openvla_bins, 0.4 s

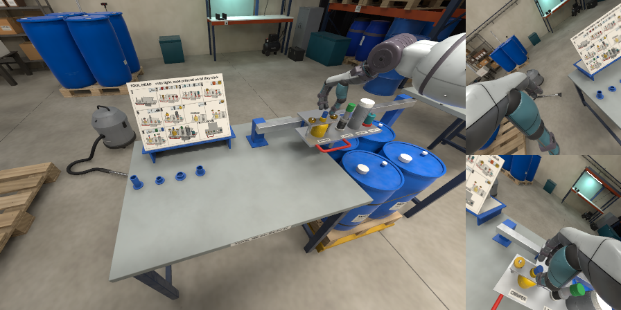R 391 -194 714, 0 73 68, -28 -66 70, 27, tips 21 34 153, 34 81 154, 9 81 154. L -648 -32 341, 0 72 70, 25 68 -69, 119, tips 21 14 152, 30 -130 154, 6 -130 154. Base. Head -14 44. Camera 647, 0 -72 -69

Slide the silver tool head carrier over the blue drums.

148 138 99 128 130 130 56 128 128 128 128 128 128 128 128 128 128 128 128 128 128 128 255 128 128 128 128 128 128 128 128 128 128 128 128 128 128
